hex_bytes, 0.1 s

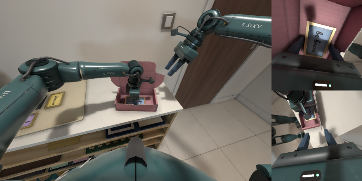R 161 237 398, -46 89 -1, 5 4 100, 50. L -3 416 359, 0 100 2, -4 2 -100, 85. Base. Head 0 43. Camera 433, 0 68 73, 100 0 0

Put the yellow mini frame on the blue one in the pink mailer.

8008008008008008008B1800800800800800800259800800800800800
